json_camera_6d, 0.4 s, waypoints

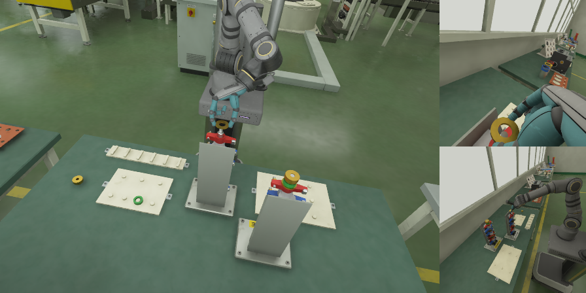R 6 -65 659, -11 97 23, -99 -9 -9, 20, tips 12 16 104, 12 61 105, 5 36 58. Base. Camera 721, 10 -74 -66
{"arm": {"position": [0.006, -0.065, 0.659], "rotation": [0.063, 0.239, -0.969, -0.992, -0.088, -0.086], "gripper": 0.020, "thumb": [0.012, 0.016, 0.104], "index": [0.012, 0.061, 0.105], "middle": [0.005, 0.036, 0.058]}, "base": [0.000, 0.000, 0.000]}

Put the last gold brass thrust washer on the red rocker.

{"arm": {"position": [0.004, -0.056, 0.667], "rotation": [0.063, 0.238, -0.969, -0.993, -0.086, -0.086], "gripper": 0.005, "thumb": [0.014, 0.020, 0.104], "index": [0.013, 0.057, 0.104], "middle": [0.005, 0.036, 0.058]}, "base": [0.000, 0.000, 0.000]}
